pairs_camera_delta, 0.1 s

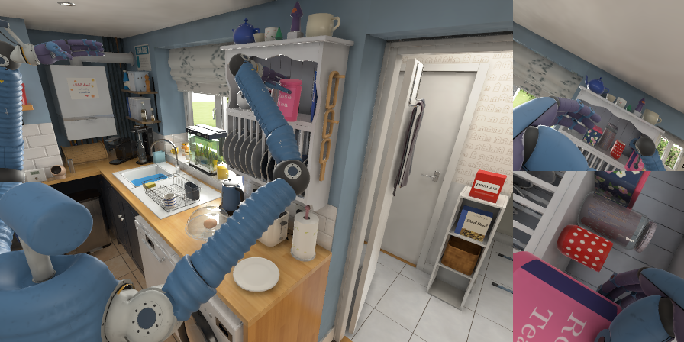R 144 -337 1046, 91 41 0, 18 -39 90, 99, tips 16 -30 135, 24 84 143, 7 83 144, -11 79 136. L -569 -396 834, 98 19 -11, -20 62 -76, 116, tips 15 27 139, 23 -111 142, 6 -111 142, -11 -111 137. Camera 935, 2 -93 -36

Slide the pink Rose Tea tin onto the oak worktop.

R: position x=+0 y=+0 z=+0 grip=-15 thumb thumb_x=-1 thumb_y=+10 thumb_z=+5 index index_x=-1 index_y=-8 index_z=-1 middle middle_x=+0 middle_y=-5 middle_z=-1 ring ring_x=+1 ring_y=-5 ring_z=-1 | L: position x=+0 y=+0 z=+0 rotation rx=+0.0 ry=+0.0 rz=-0.1
